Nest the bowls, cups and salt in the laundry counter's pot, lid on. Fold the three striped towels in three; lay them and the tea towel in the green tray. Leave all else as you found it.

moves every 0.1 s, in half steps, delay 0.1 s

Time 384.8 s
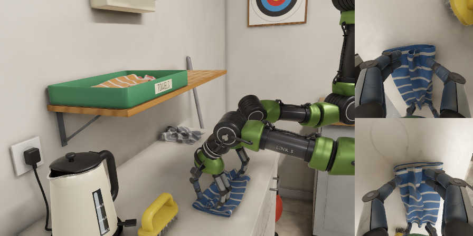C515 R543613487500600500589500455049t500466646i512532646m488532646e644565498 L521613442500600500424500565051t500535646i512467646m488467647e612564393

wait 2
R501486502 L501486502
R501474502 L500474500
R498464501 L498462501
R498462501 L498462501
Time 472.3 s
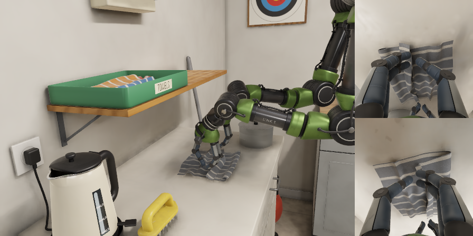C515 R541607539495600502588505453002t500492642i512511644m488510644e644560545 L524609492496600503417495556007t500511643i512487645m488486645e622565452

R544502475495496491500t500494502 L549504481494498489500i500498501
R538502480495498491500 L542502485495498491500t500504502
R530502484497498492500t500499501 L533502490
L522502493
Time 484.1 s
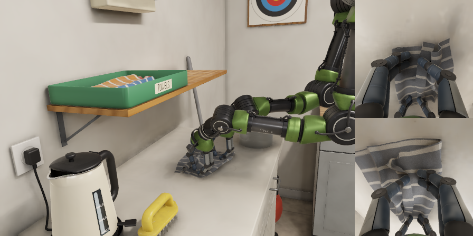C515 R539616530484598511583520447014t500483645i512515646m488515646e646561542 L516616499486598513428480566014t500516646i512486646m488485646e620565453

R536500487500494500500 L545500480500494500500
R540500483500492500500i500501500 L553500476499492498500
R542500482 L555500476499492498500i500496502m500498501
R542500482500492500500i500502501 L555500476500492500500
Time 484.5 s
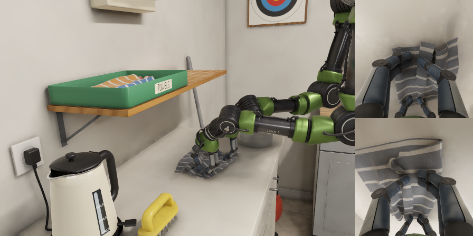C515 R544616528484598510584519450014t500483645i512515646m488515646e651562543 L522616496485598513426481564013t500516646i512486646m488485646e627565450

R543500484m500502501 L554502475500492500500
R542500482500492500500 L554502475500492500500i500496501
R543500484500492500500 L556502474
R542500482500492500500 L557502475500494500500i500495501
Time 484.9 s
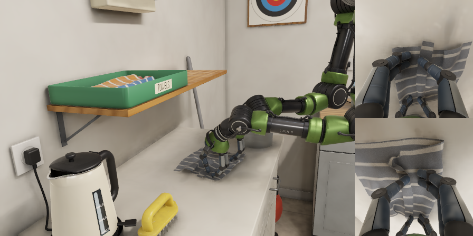C515 R550616525483598509586519453015t500483645i512515647m488515646e656563544 L530616492485598512423481561014t500516646i512486646m488485647e636564448

R545500482500492500500 L557502475500492500500
R543500481500492500500m500502501 L557502475500492500500
R542500482 L554502475499492498500
R534500485500494500500 L547502478i500495502
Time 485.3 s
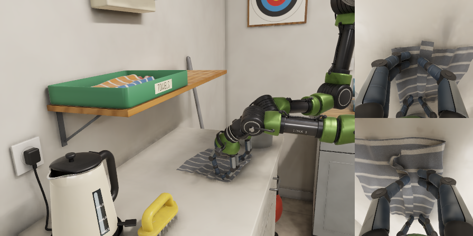C515 R556616523483598509588519456015t500483645i512515647m488515647e660564545 L537616488484598511421480558014t500516646i512485646m488485647e642563446

R527500489 L536502484500494500500
R518500494i500501500 L525502490
Rm500503500 L515502496500498500500
hold
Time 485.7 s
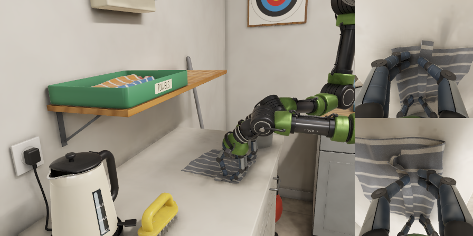C515 R560616521483598508589519459015t500483645i512515647m488515647e664564546 L543616485484598511419481556014t500516646i512485646m488485647e648561444

Lm500498500
Rm500502501
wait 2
R503500500498500497500 L503502500499500496500
R501502502497500492500i500501500 L502504499497500492500
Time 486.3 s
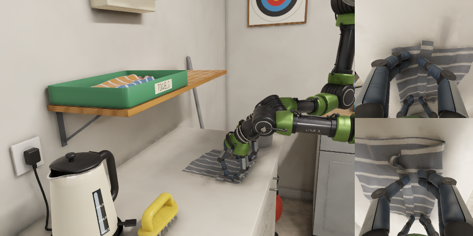C515 R561616520483598508589519459015t500483645i512516647m488516647e664564546 L543616485484598510419481556015t500516646i512485646m488484646e649561444

R500502500493500488500 L500504500493500488500
R498504501493500485500 L501506502490500485500
R498504501491500482500 L500506503489500483500
R498504501492500481500 L500506503489500483500i500495502m500500501
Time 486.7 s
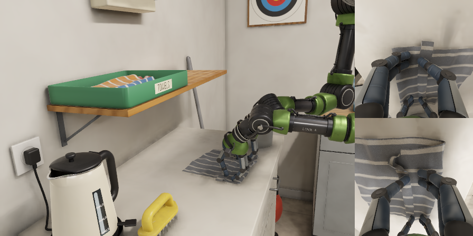C515 R561616520488599505590514458015t500483645i512515646m488515646e662564546 L543616485488599507419486556015t500516646i512485646m488484646e646562444

R498504501494500482500i500501501 L501506502490500485500
R500504500494500487500 L501506502492500486500
hold
hold
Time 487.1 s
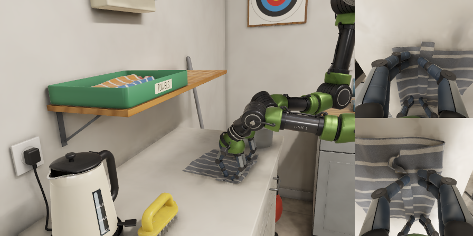C515 R560616520497600501591503458015t500483645i512516647m488515646e658564545 L543617485496600502418496557015t500516645i512485647m488484647e641563445

Li500495502
hold
hold
R498502501t500490500i500511500m500512500 L501504502t500510500i500486501m500491500
R497502502t500485500i500516500m500517500 L498504501t500515500i500480501m500485500
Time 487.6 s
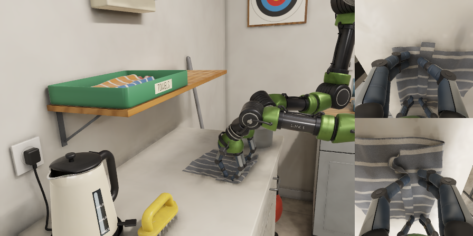C515 R560616521498600501591502458015t500483645i512515647m488516647e658564545 L543617485498600501418498557015t500516645i512484647m488484647e640563446

R492502503t500484501i500517500m500518500 L495506504t500517500i500479500m500484499
R492502503t500488501i500514500m500515500 L495504504t500513500i500482500m500486499
R492502503t500492500i500511500 L497504505
R495502504t500499500i500504500m500504500 L497504505t500499500i500495501m500497500
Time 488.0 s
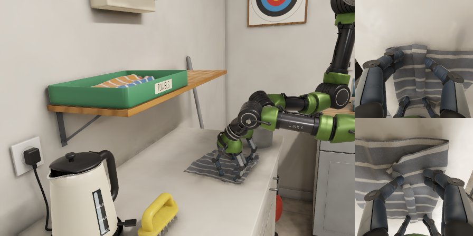C515 R559616521499600500591501458045t500468646i512530646m488532646e657563544 L542617486499600500418499557047t500533645i512468646m488469646e638564446

R495502504500500500500t500513497i500490499m500490499 L498504504t500484497i500511499m500512499
R495502504t500526492i500479496m500479496 L498504504t500473492i500522496m500522496
Rt500531488i500473493m500473493 Lt500470488i500528493m500526493
Rt500522491i500480494m500480494 L498502504500500500500t500479491m500520494
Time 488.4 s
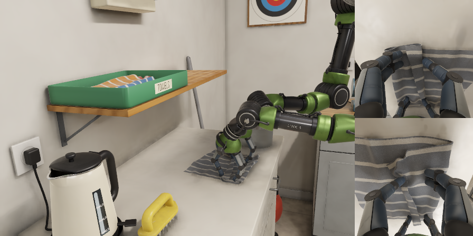C515 R558617521499600500591501458031t500478643i512525645m488526645e656563544 L541617486499600500418499557030t500522643i512474645m488476645e637564446

R500498500500500500500t500509498i500489498m500490498 Lt500492499i500511498m500510498
Rt500498505i500498502m500499503 Lt500503505i500501502m500501502
Rt500494505i500501502m500502503 Lt500506506i500498503m500499503
Rt500494505i500501502 Lt500506505i500497503
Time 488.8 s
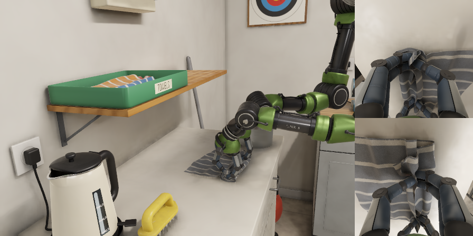C515 R558617522499600500591501458000t500494638i512510643m488511642e656563544 L541617487499600500418499557000t500506638i512490642m488490642e637564447

Ri500502502m500502502 Lt500505503m500498502
Rt500496503i500502502m500503502 Lt500504502i500498502
Lm500498502
Lt500502501i500498501
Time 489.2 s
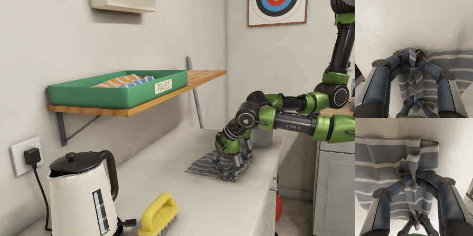C515 R558617522499600500591501458008t500488644i512512645m488513645e655563544 L541617487499600500418499557008t500513643i512488645m488488645e637564447

hold
Lt500501501i500498501
R501500502t500494502i500506502m500506502 L501502502t500506502i500493502m500493502
R500502503t500476504i500524504m500523504 L501502504499500498500t500523504i500476504m500475504
R497502502499500498500t500459502i500540502m500540502 L499502506t500540502i500459503m500464504
R495504504t500458500i500537501m500540500 L498504507t500541499m500459501
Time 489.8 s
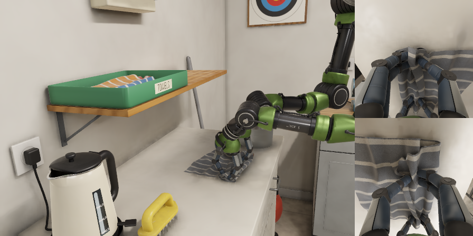C515 R558616522499600500591501458019t500482646i512517647m488518647e655563544 L541617487499600500418499557019t500520646i512484646m488484646e637564447

R495506504t500462496i500540496m500539496 L498508504t500532497i500459497m500458497
R495506504t500479496i500532494m500530494 L497508502t500515498i500468494m500464494
R494504502t500494499i500526494m500522495 L497506502t500505499i500474493m500473493
R494500502t500502500i500516495m500503499 L495502504i500484495m500487495
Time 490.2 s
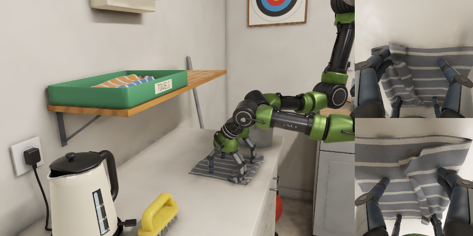C515 R557617522500600500591500458108t500436645i512560646m488562646e654563544 L540617488500600499418501557105t500561646i512440647m488439647e635564447

R494498502t500505501i500496501m500493502 L497500505t500498500i500499500m500503501
R494498505t500510502i500484505m500485504 L495500507t500491502i500516505m500516505
R494498505t500517502i500476505m500482503 L493500508t500483502i500524506m500522506
R494500505t500519501i500478503m500482502 L492500506t500482501i500523504m500520504
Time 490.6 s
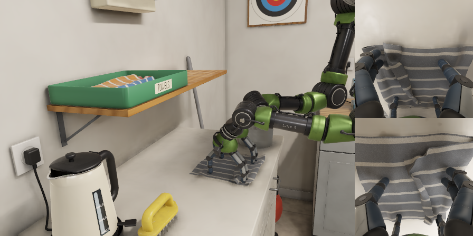C515 R555617523500600500591500458109t500439645i512567645m488563646e653563544 L539617489500600500418500557111t500560646i512430644m488432645e634564447

R494502505t500511500i500487501m500489501 L494502505t500488500i500516502m500513502
R492502503t500505499i500492500m500492500 L494504505t500496499i500511500m500509500
R492502503t500502499i500493499m500493499 L494504505t500499499i500509500m500508500
R492502503t500501499m500494499 L492504506t500500499m500507499
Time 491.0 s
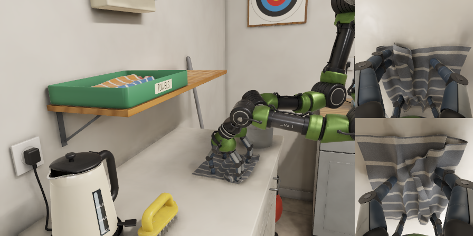C515 R554616523500600499591500458076t500456646i512549647m488549647e652562544 L538617490500600499418501557078t500544647i512448647m488447648e632565448

R492502503m500495500 L492504506i500506500
R492502503t500501500i500496500m500496500 L495504507
R494502505i500496500 L495504507i500506500m500503500
R494502505 L495504507i500505500
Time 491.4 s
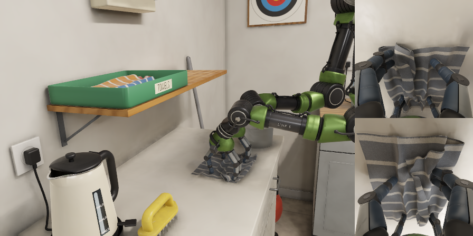C515 R553616524500600499591500458071t500457645i512545646m488545646e651562544 L537617491500600499418501557075t500543646i512451647m488452647e631565449

R494502505 L495502507
R492502503m500497500 L494502505
R491502505 L494502505
R494502505 L492502506t500501500
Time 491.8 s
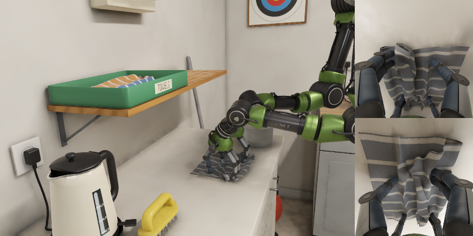C515 R551616524500600499591500458068t500458646i512543646m488543646e650562543 L536617491500600499418501557074t500543646i512453646m488452647e629565449

R494502505 L492502506
R494502505 L495502507
R494502505 L495502507
R494502505 L495504507
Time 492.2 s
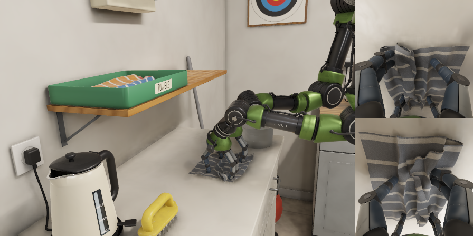C515 R550616525500600499591500458068t500458646i512543646m488543646e649562543 L534617492500600499418501557074t500544646i512453646m488452647e628565450

R494502505 L494504505
R494502505 L494504505
R492498503 L494500505
R492494503 L494496505
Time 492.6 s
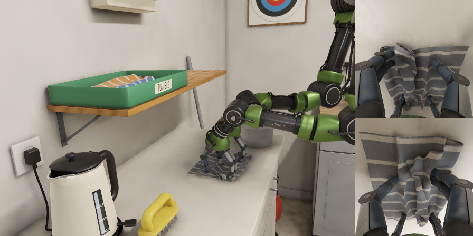C515 R549616526500600499591500458068t500458646i512543646m488543646e648561543 L533617493500600499418501557074t500544646i512453646m488452647e627565450

R492484503 L494486505
R492472503 L494474505
R495464504t500495500i500504500m500504500 L497462505t500510500i500492500m500493500
R498460501t500487500i500512500m500513500 L498458504t500517500i500485500m500486500
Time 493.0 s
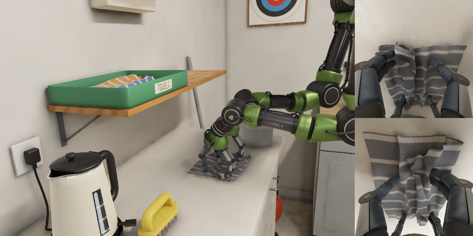C515 R547614526500600500591500458067t500458646i512542646m488541646e647561543 L532615494500600500418500557072t500544646i512455647m488454647e626565451

R501468502t500482500i500518500m500518500 L500466503
R501478502
hold
hold
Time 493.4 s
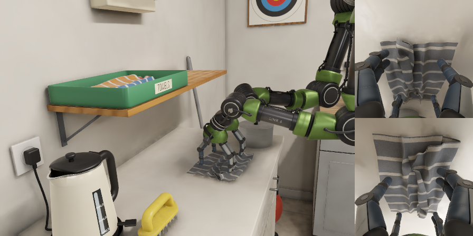C515 R547610527500600500591500458100t500441646i512558647m488558647e646561543 L532610494500600500418500557102t500560646i512441647m488440647e625565451

Ri500501500
hold
Ri500498500m500499500 Li500501500
Rt500509500i500490500m500490500 L504498499t500492500i500509500m500508500
R503498498t500511500i500487500m500488500 Lt500489500i500512500m500511500
R503498495t500511500i500487500m500488500 L508498497t500489500i500512500m500511500
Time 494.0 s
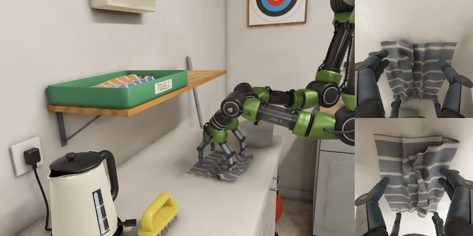C515 R547609527500600500591500458095t500443646i512555646m488555646e646561543 L532610494500600500418500557096t500558646i512445647m488443647e625565451

R507498492t500511500i500487500m500488500 L509498495t500489500i500512500m500511500
R508498491t500511500i500487500m500488500 L511498494t500489500i500512500m500511500
R508500491t500511500i500488500m500488500 L511498494t500489500i500512500m500511500
R508500491t500511500i500488500m500488500 L511498494t500489500i500512500m500512500
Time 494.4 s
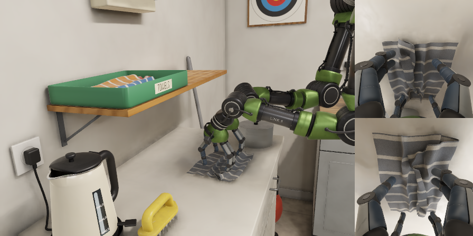C515 R547609526500600500591500458066t500457646i512540646m488541646e647561543 L532610494500600500418500557069t500544646i512459647m488457647e627565450

R508500491t500512500i500488500m500488500 L511500494500502500500t500488500i500512500m500512500
R508498491500502500500t500512500i500488500m500488500 L511500494t500488500i500512500m500512500
R508498491t500513500i500488500m500488500 L512498493t500488500i500512500m500512500
R508498491t500513500i500488500m500488500 L513498494t500487500i500512500m500513500
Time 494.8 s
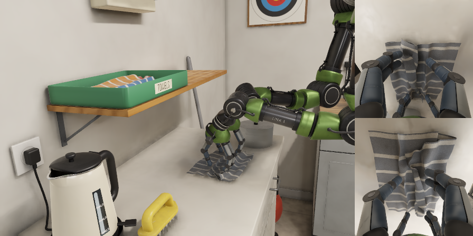C515 R548609524500600500591500458039t500470646i512526646m488527647e647561542 L534610492500600500418500557042t500530646i512472647m488470647e628565450

R508498491t500504500i500499500m500499500 L513498494t500488500i500510500m500513500
R508498491t500509497i500493498m500493498 L513500494t500494498i500504499m500505499
R508498491t500505500i500496500m500496500 L511500494t500485494i500512496m500512496
R507500489t500510497i500493498m500493498 L511498494t500495498i500503499m500504499
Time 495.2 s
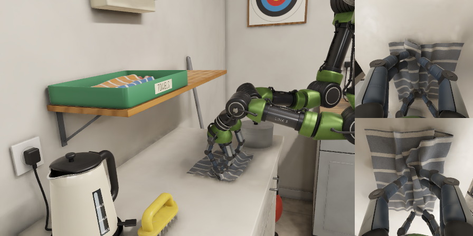C515 R549609523500600500590500457025t500479645i512520646m488521646e647561542 L535610492500600500418500558020t500519646i512482647m488482647e629565449

R507500489t500517493i500487496m500487496 L511498494500502500500t500488496i500509497m500510497
R507500492501502502500t500500501i500500501m500499501 L511498494t500506503i500496502m500497502
R507498492t500504499i500497499m500497499 L512498493t500497499i500504499m500503499
R508498491t500491505i500506503m500505503 L512498493t500507503i500495502m500496502
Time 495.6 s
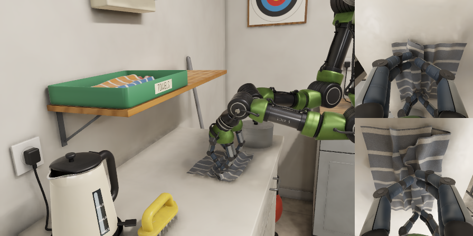C515 R550609521499600500590501457003t500491642i512511645m488512645e648561542 L537610490500600500419500558006t500511643i512488645m488488645e631565449

R508498491t500494502 L512498493t500504502
R508498491 L512500493i500496502
R508498491 L511500494
R508498491 L511500494
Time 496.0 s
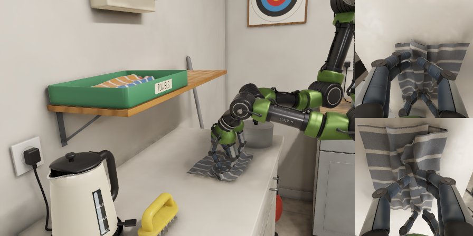C515 R551609519499600500590501456014t500484645i512515647m488515647e648561541 L538610489500600500419500558014t500516645i512485646m488485646e633564448

R508498491500502500500 L511498494500502500500
R508498491 L512498493
R508498491 L513498494
R505498491 L513498494
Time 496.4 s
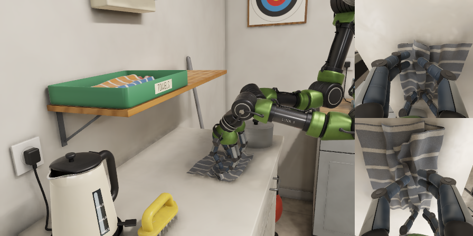C515 R551609518499600500590501456015t500483645i512515647m488515647e648561541 L539610488500600500419500559014t500516645i512484647m488485646e634564448

R507498489 L512498496
R507498489 L511498494
R508498491 L511498494
R507500492 L511500494
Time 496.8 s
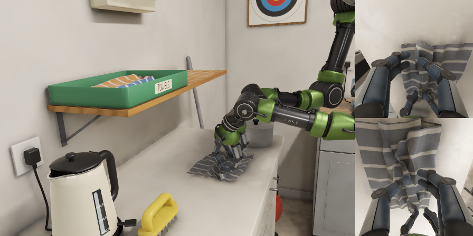C515 R552609517499600500590501456015t500483645i512515647m488515647e648561541 L541610487500600500419500559014t500516645i512484647m488485646e636564447

R506500495 L509500495500502500500
R505500496
L504498499
hold
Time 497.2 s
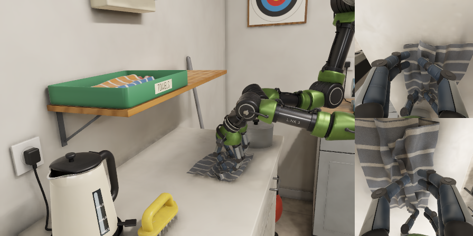C515 R553609515499600500590501456015t500483645i512515647m488515647e649561540 L542610486500600500420500560014t500516645i512484647m488485646e637564447

R503498500
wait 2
Rt500499500i500501500m500501500
R503500500t500491500i500510500m500510500 L503500500
R506500501
R506502501500502500500 L500502500
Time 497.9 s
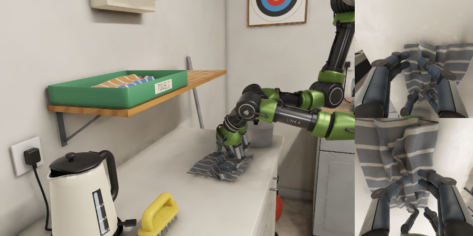C515 R553609515499600500590501456018t500481645i512517647m488517647e649561540 L542610486500600500420500560014t500516645i512484647m488485646e637564447

R506504501 L500504500
R506504501 L500506500
R507508502499500498500 L500508500
R506514501 L501512502
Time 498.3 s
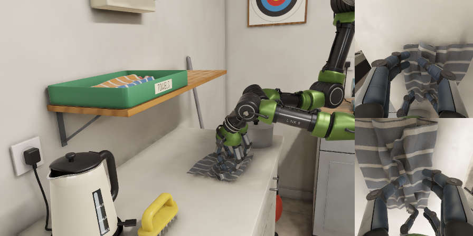C515 R553610515499600500589501455033t500474645i512525647m488525647e649561541 L542611486500600500420500560014t500516645i512484647m488485646e637564447

R506520501 L501518502
R503524500 L503522500
R503526500 L503524500
R503524500 L503522500
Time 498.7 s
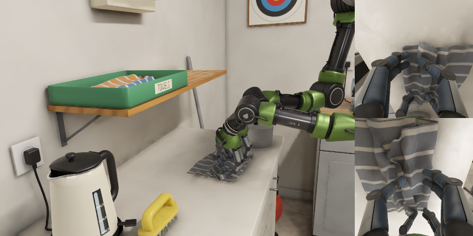C515 R554612515500600500589500455033t500474645i512525647m488525647e649562541 L542613486500600500420500560014t500516645i512484647m488485646e637564447

R503522500 L503520500
R503516500 L503514500
R503512500 L503510500
L503508500
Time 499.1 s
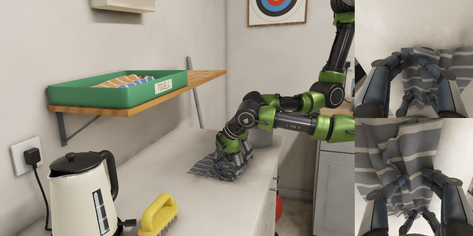C515 R554616515500600500589500455034t500474645i512525647m488525647e649562541 L542617486500600500420500560014t500516645i512484647m488485646e637564447

hold
Rt500499501 Lt500501500
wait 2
R500504503t500490500i500510500m500510500 L498506501t500511501i500491500m500490500
R495506504t500478500i500518500m500521500 L497506502t500522501i500480500m500479500
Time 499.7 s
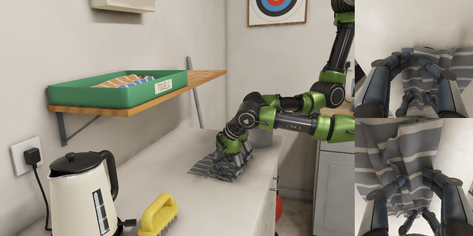C515 R554616515499600500589501455034t500474645i512525647m488525647e650562541 L542617486500600500420500560014t500516645i512484646m488485646e637564447

R494504505t500466498i500527499m500532498 L494506505t500534500i500468499m500467499
R492504506t500458496i500535498m500541496 L495504507t500544497i500458497m500464498
R494504505t500457492i500542495m500546492 L493506508t500549493i500464497m500472499
R494504505t500477499i500544491m500546488 L492504506t500548489i500474499m500476500
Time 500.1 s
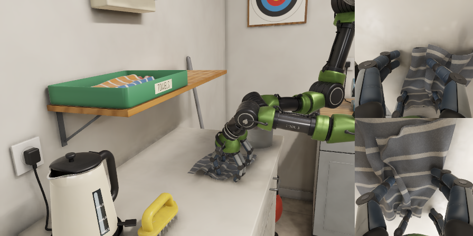C515 R553617516500600500589500455101t500438644i512553646m488558646e648561541 L541617487500600500420500560081t500550645i512451646m488452646e636564447

R495502504t500493502i500534490m500515499 L492500506t500545484i500484502m500482501
R495498504i500505500m500495504 L497500505t500516498i500493503m500484501
R495498504t500504503i500489506m500484508 L497500505t500493507i500494501m500489500
R495498504t500504502i500485508m500489505 L497498505t500480513m500491499
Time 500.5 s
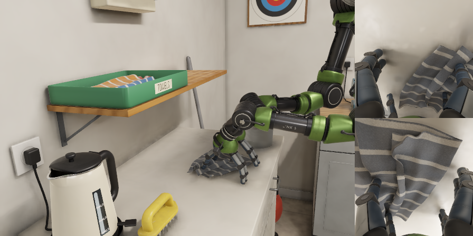C515 R551617516500600500589500455126t500422644i512590638m488585641e648561541 L539618488500600500420500560126t500596633i512429646m488431647e635564448

R494500505t500503502i500490505 L495498507t500484509i500497500m500494499
R494500505 L495498507m500499500
R494500505t500502501 L495500507t500493503m500503501
R494502505 L495502504m500504501
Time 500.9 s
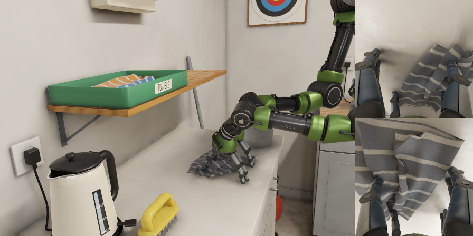C515 R550617517500600500589500455126t500425646i512575646m488574646e647561541 L538617489500600500420500560126t500578644i512425646m488422646e633564448

R494502505 L495502504t500494502
R494502505 L494502505t500495502
R494502505 L495502507
R494502505 L495502507
